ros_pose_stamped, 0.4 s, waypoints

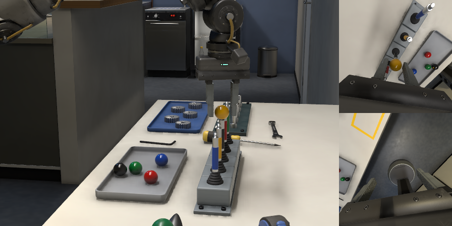R 457 19 272, 0 0 -100, 0 -100 0, 110. L 534 591 162, 0 1 -100, -48 -87 -1, 40. Camera 1467 -194 456, -80 55 -24, 57 82 -1
right_pose: {position: {x: 0.4566, y: 0.0186, z: 0.2721}, orientation: {x: 1.000, y: 0.000, z: 0.000, w: 0.000}}
right_gripper: {position: 0.1100}
left_pose: {position: {x: 0.5337, y: 0.5909, z: 0.1620}, orientation: {x: -0.968, y: 0.250, z: 0.002, w: 0.003}}
left_gripper: {position: 0.0398}

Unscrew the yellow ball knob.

right_pose: {position: {x: 0.4567, y: 0.0187, z: 0.2722}, orientation: {x: 1.000, y: 0.000, z: 0.000, w: 0.000}}
left_pose: {position: {x: 0.5336, y: 0.5909, z: 0.1623}, orientation: {x: -0.744, y: 0.668, z: 0.000, w: 0.002}}
